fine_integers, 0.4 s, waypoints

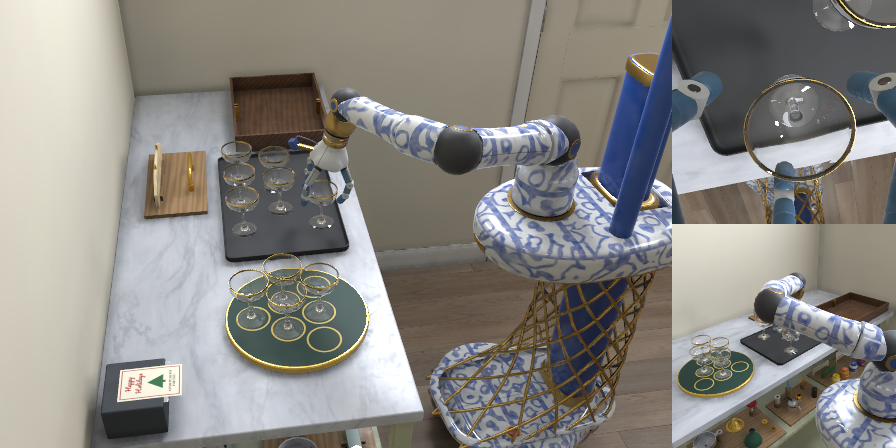R 562 -185 106, 24 -9 -97, -74 -66 -13, 97, tips 0 -57 146, 49 29 147, -49 28 146. Camera 923 1262 1135, -22 -77 -60, -96 26 1
56209,-18478,10636,-28114,12936,-3986,9742,0,-5656,14633,4932,2870,14665,-4893,2828,14637

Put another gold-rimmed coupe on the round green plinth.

56220,-18469,10413,-28106,12929,-4019,8932,0,-5106,14633,4482,2570,14665,-4343,2528,14637
